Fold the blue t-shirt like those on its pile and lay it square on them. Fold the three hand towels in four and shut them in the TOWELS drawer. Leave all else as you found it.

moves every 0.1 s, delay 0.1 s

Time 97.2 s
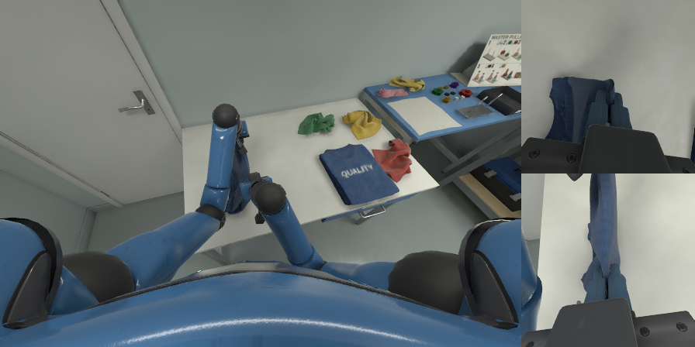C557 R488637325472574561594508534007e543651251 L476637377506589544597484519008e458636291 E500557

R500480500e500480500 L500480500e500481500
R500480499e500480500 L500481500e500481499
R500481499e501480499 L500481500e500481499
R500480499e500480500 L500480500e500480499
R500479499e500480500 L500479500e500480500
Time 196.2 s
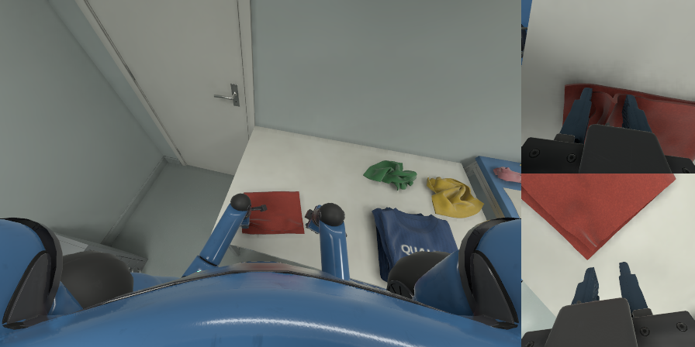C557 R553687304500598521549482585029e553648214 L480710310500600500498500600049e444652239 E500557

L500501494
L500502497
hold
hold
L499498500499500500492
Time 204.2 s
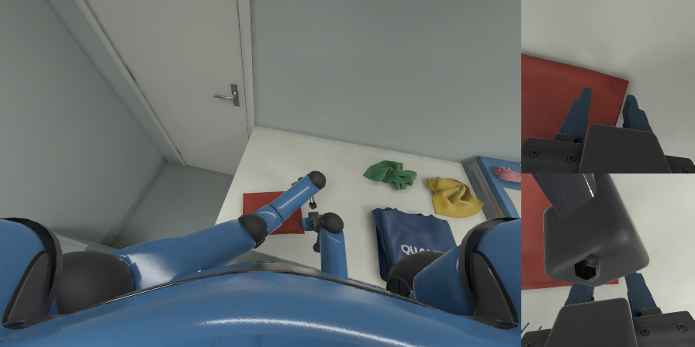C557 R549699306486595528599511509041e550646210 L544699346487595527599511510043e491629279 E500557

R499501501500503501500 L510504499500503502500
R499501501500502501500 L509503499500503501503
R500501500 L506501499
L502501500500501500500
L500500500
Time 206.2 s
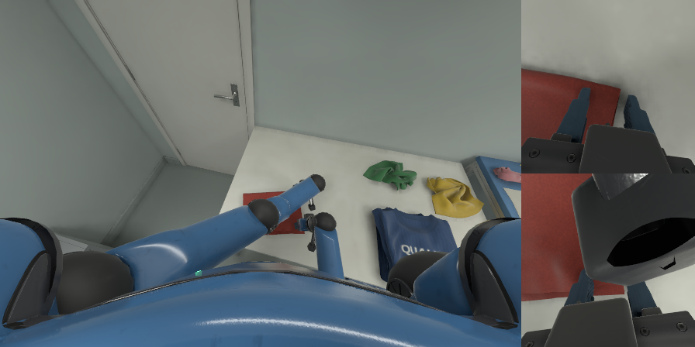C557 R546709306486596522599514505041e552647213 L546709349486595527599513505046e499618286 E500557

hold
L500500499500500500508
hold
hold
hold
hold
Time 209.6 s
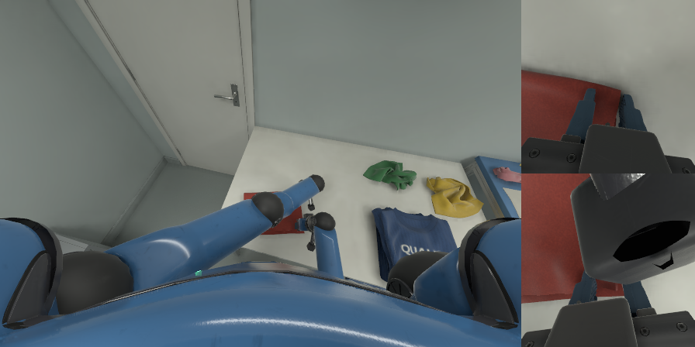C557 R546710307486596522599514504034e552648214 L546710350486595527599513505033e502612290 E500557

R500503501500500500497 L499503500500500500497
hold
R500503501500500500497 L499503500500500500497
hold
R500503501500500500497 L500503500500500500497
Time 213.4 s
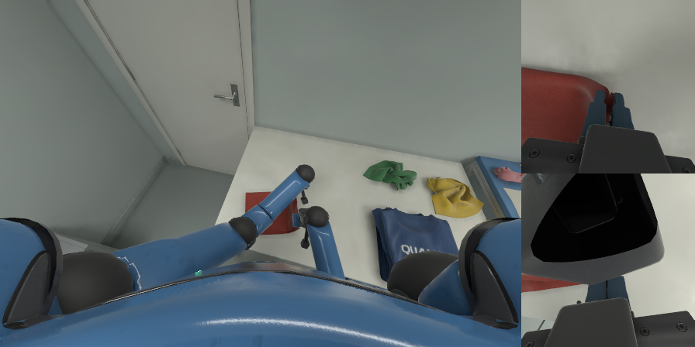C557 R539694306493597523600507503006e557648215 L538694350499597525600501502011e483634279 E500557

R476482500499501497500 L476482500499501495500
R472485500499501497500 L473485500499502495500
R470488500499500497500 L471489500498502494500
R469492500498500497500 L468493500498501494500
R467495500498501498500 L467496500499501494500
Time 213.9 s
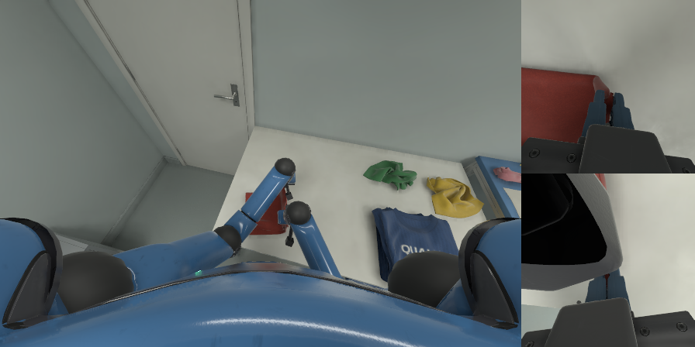C557 R524686306498598522600502502006e561650224 L524686349510597522599490499011e471641274 E500557

R466498500498501498500 L466498500499501494500
R466499500499500497500 L466498500499501495500
R468500500498500497500 L467500500499501495500
R469502499498501497500 L469503500498501494500
R471507499498501497500 L471508500498501494500
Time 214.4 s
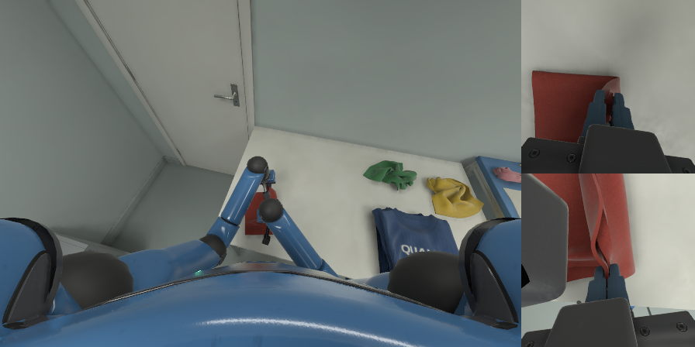C557 R506685306503598518600496501006e556652238 L505685349521596520598479497011e459647268 E500557

R472511500498500498500 L473511500499501495500
R476513500498500498500 L476514500499501495500
R480514500498500498500 L480515500499501495500
R485515500498500498500 L484515500499501496500
R489514499498501498500 L488514499499501496500
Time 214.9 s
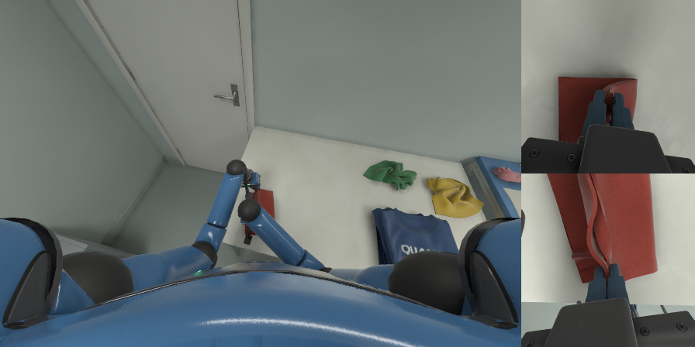C557 R493692306508599515600492501006e548652246 L492692349531593517595469496011e452649263 E500557

R491513500499501498500 L491513499500500496500
R492513500499500498500 L492513500500500496500
R494513499498500498500 L493513500499501497500
R495512499498500498500 L495512500499501497500
R497511500 L497511500500500497500
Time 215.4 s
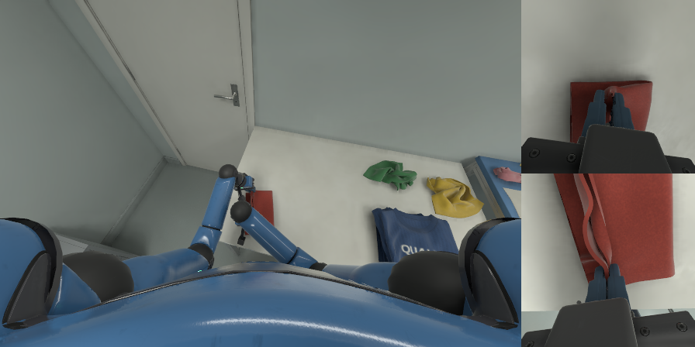C557 R488700306512599512599488500006e544651249 L488700349538591515592462495011e450649262 E500557

R498510500499500499500 L497510500500500498500
R498509500499500498500 L497509500500500498500
R498508500 L498508500499500498500
R499505500 L499505500
L500502500
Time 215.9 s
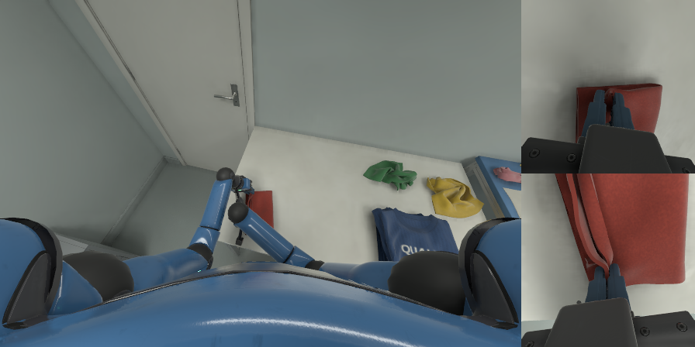C557 R487705306514598510599486501006e542651250 L486705349542590514591458495011e449650262 E500557

hold
R501501499
hold
hold
hold
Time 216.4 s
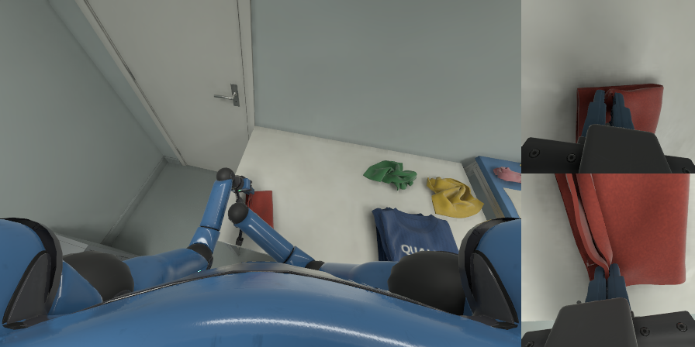C557 R487705306514598510599486501006e542651250 L486705349542590514591458495011e449649262 E500557

hold
R500500500500501500516 L500500500500500500515
hold
hold
hold
hold
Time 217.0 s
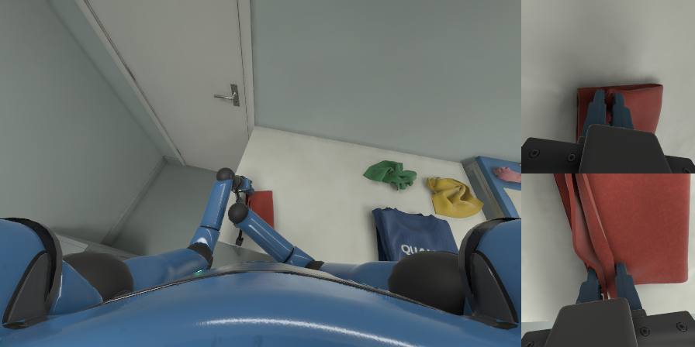C557 R487705305514599510599486500022e542651250 L486705349542590514591458495011e449649262 E500557

hold
hold
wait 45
L499499500
R496500500 L496499500
R492499500500500502500 L493499500501501500500
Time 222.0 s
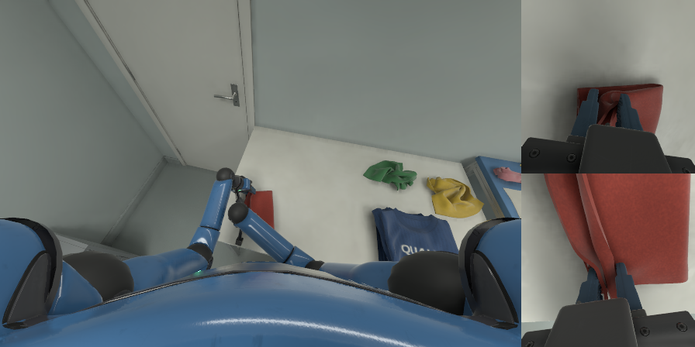C557 R487705305514599510599486500022e542651250 L486705349542590514591458495026e449649262 E500557

R490498500500500503500 L491499500
R488498499500500503500 L489498500
R485498499500500504500 L486498499
R483496500500499505500 L483498499500499501500
R486492500501499505500 L482497500500499503500
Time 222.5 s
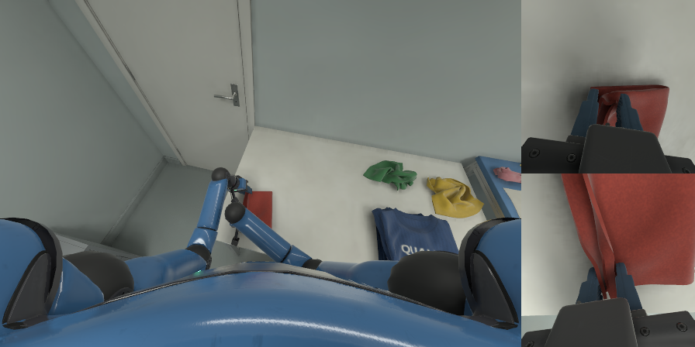C557 R481704305509599510600491500022e540651251 L481704349542590515591458494026e447650261 E500557

R490487500502500505500 L482494500500500504500
R494479500502500505500 L484490500500499505500
R498474500503499504500 L487485500500499506500
R505475500504499502500 L488481500500499507500
R511479499504500502500 L489480502500499507500
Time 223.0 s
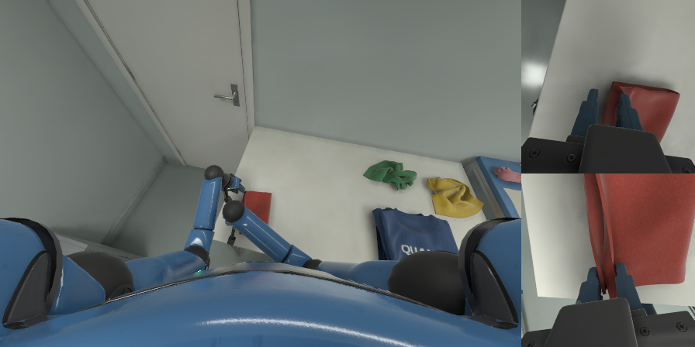C557 R476695305500599514600500501022e540651251 L472700349535593515594466496026e446650260 E500557

R517481498503500502500 L490480504500499507500
R522483498503500501500 L491481504501499507500
R526487498503500501500 L491483504501499506500
R527489497503500501500 L492485505500499505500
R527491497503500501500 L493486505500499504500
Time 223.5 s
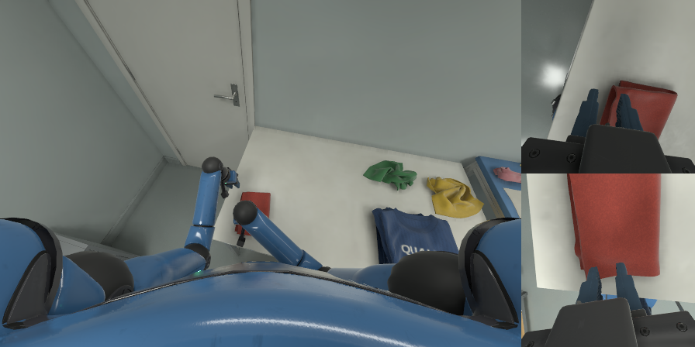C557 R486685305496598520600503501022e548652245 L466689350523596517597478497026e447649262 E500557

R525494498503499500500 L495488504500499504500
R522497498502500500500 L496490504500500504500
R519497498501500500500 L496492504500500503500
R517498499501500500500 L497493504500499502500
R514499499501500500500 L498495503
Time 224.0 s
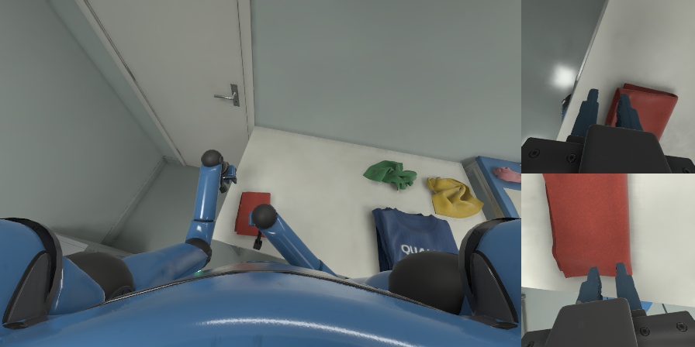C557 R499682303495597524600505502022e557652238 L463683353516597517599485498026e447648266 E500557

R508500499501500500500 L499497501500500501500
hold
hold
hold
hold
hold
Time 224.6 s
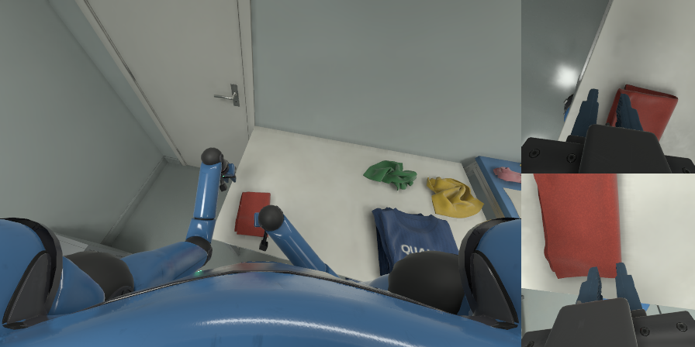C557 R503682303495597525600505502022e560652235 L462682353514598517599486499026e447648267 E500557

R500499500 B500497499
B499493498
B498488498
B498484497
B497479495
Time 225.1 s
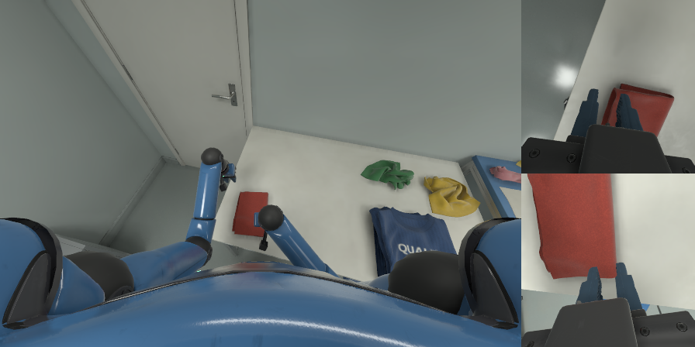C557 R503682303495597525600504502022e559652235 L463682353514597517599486499026e447648267 E500557

B496474494
B496470493
B496467493
B495463492
B494459491
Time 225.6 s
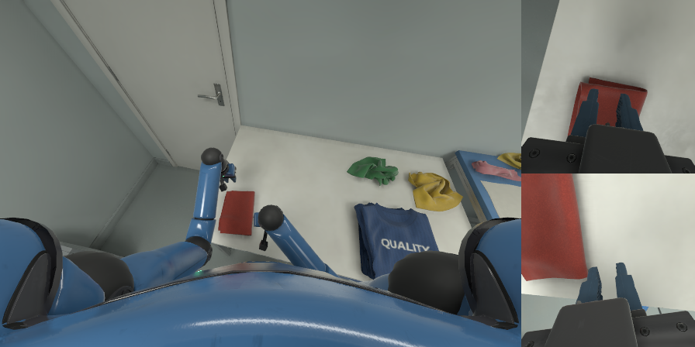C557 R503682303495597525600505502022e558652235 L462682353514598517599486499026e446648267 E500557

B493456490
B493453489
B493450488
B492448488
B492446488
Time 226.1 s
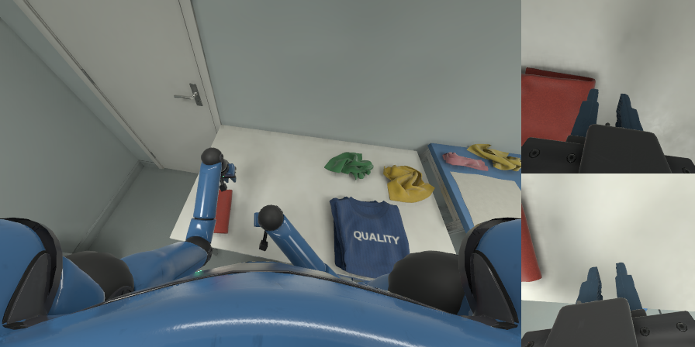C557 R503682303495597525600505502022e557652236 L462682353514598517599486499026e445648267 E500557

B492444488
B492443487
B491442487
B491441487
B491441486
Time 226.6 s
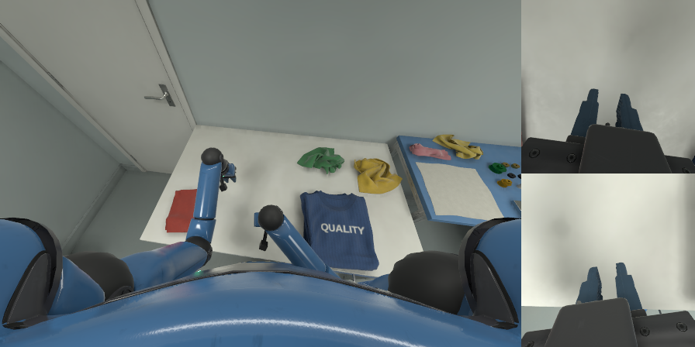C557 R503682303495597525600505502022e556652235 L462682353514598517599486499026e444648267 E500557

B491441486
B492441487
B492442487
B492444487
B492445488
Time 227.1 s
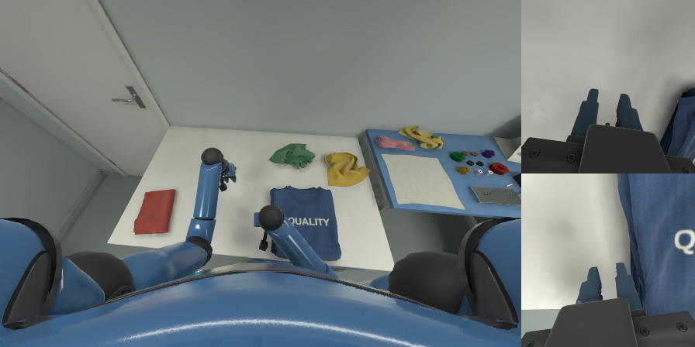C557 R503682303495597525600505502022e556652235 L462682353514598517599486499026e444648267 E500557

B492447488
B492450488
B493453489
B494455490
B494458491
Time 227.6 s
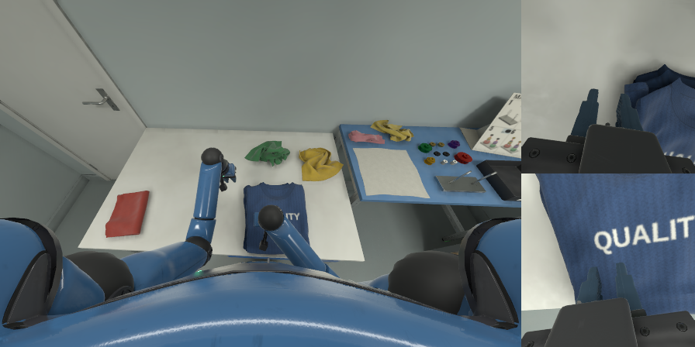C557 R503682303495597525600505502022e556652236 L462682354514598517599486499026e444648267 E500557

B494462492
B495465492
B496469493
B497474494
B497478495
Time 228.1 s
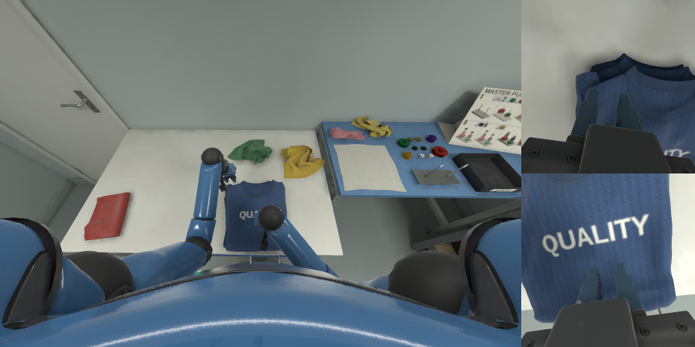C557 R503682303495597525600505502022e557652235 L462682354514598517599486499026e445648267 E500557

B497482496
B498487497
B499492498
hold
hold
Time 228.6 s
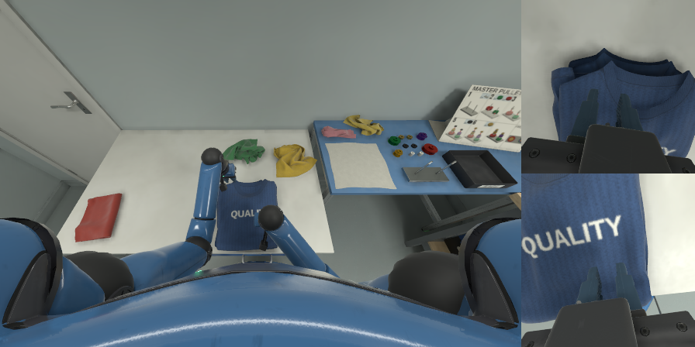C557 R503682303495597525600505502022e559652235 L462682354514598517599486499026e447648267 E500557

hold
hold
hold
hold
R505498503500501500510 L503498501500498500505
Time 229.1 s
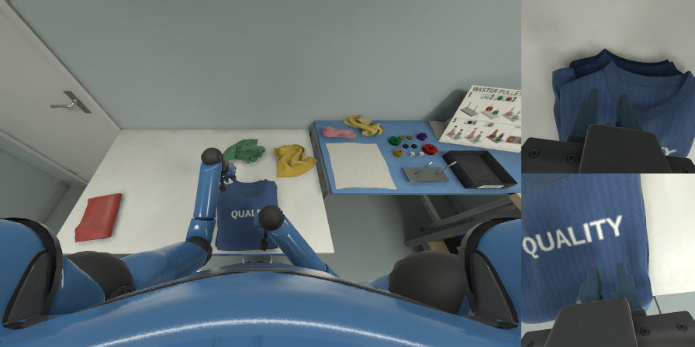C557 R503682303495597525600505502022e560652235 L462682353514598517599486499026e448648267 E500557

R508497507501502500500 L505497502499496500500
R510496510 L506496503498496501500
R511496510501502499500 L507496503498495501500
R512495511501503499500 L508496503499494500500
R513495512501503499500 L509495504499494500500
